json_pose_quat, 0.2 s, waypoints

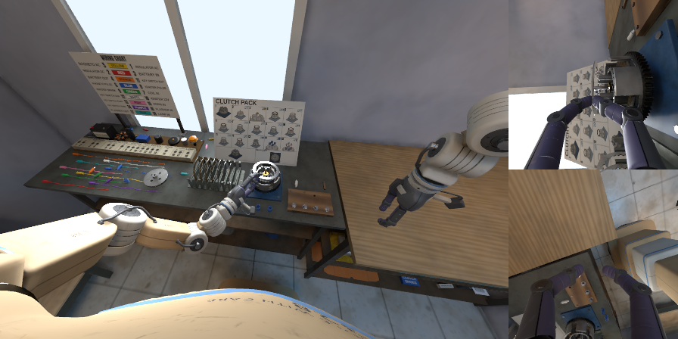R 362 -324 992, 0 0 -100, -92 39 0, 27, tips 0 -22 146, 0 22 146. L 504 55 915, 86 -50 0, 0 1 -100, 0, tips 0 5 144, 0 -6 146. Base. Head 8 49. Camera 94 10 1441, 64 9 -76, 14 -99 0
{"right": {"position": [0.362, -0.324, 0.992], "rotation": [0.001, -0.555, 0.832, 0.001], "gripper": 0.027, "thumb": [0.000, -0.022, 0.146], "index": [0.000, 0.022, 0.146]}, "left": {"position": [0.504, 0.055, 0.915], "rotation": [0.353, -0.351, 0.615, -0.611], "gripper": 0.000, "thumb": [0.000, 0.005, 0.144], "index": [0.000, -0.006, 0.146]}, "base": [0.000, 0.000, 0.000], "head": [0.138, 0.859]}

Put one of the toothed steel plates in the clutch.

{"right": {"gripper": 0.028, "thumb": [0.000, -0.021, 0.145]}, "left": {"position": [0.507, 0.055, 0.912], "rotation": [0.357, -0.353, 0.610, -0.613], "thumb": [0.000, -0.021, 0.126], "index": [0.000, 0.033, 0.114]}, "head": [0.135, 0.860]}
